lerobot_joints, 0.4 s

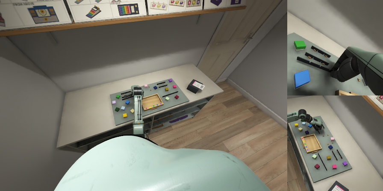R joints 25 17 93 6 -68 -7, 668 -229 59, 10 -2 -99, 95 -30 10, 0, tips 19 45 149, 23 60 150, 8 52 81, -14 49 72. Torso joints 654. Base. Camera 96 -35 826, 54 -28 -79, -46 -89 0
{"j1.pos": 24.9, "j2.pos": 17.0, "j3.pos": 93.4, "j4.pos": 5.6, "j5.pos": -67.9, "j6.pos": -7.0, "grip.pos": 0, "thumb_x.pos": 19.3, "thumb_y.pos": 44.6, "thumb_z.pos": 148.9, "index_x.pos": 22.8, "index_y.pos": 59.8, "index_z.pos": 149.5, "middle_x.pos": 7.9, "middle_y.pos": 52.4, "middle_z.pos": 81.0, "ring_x.pos": -13.6, "ring_y.pos": 48.7, "ring_z.pos": 72.4, "t1.pos": 653.7, "forward.pos": 0.0, "left.pos": 0.0, "turn_left.pos": 0.0}

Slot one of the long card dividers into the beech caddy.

{"j1.pos": 30.5, "j2.pos": 16.1, "j3.pos": 99.1, "j4.pos": 9.5, "j5.pos": -73.3, "j6.pos": -11.8, "grip.pos": 0, "thumb_x.pos": 20.5, "thumb_y.pos": 58.5, "thumb_z.pos": 144.2, "index_x.pos": 23.7, "index_y.pos": 53.8, "index_z.pos": 147.5, "middle_x.pos": 7.9, "middle_y.pos": 53.5, "middle_z.pos": 76.2, "ring_x.pos": -13.6, "ring_y.pos": 50.5, "ring_z.pos": 67.8, "t1.pos": 653.7, "forward.pos": 0.1, "left.pos": 0.0, "turn_left.pos": 0.0}
